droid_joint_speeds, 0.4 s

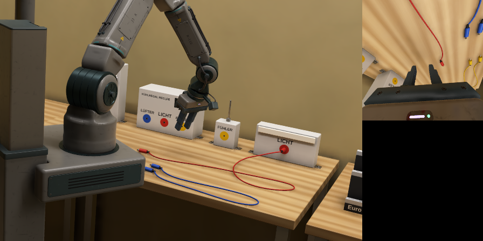R joints -29 34 -25 118 53 46 -134, 482 149 111, -7 36 -93, -99 -16 1, 32. Torso joints 544. Base. Camera -669 -1429 684, 56 78 -27, 82 -56 9

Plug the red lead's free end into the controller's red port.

[-0.23, 0.00, 0.28, 0.27, -0.07, -0.23, -0.46, 0.71, 0.000, 0.000, 0.000, 0.000]
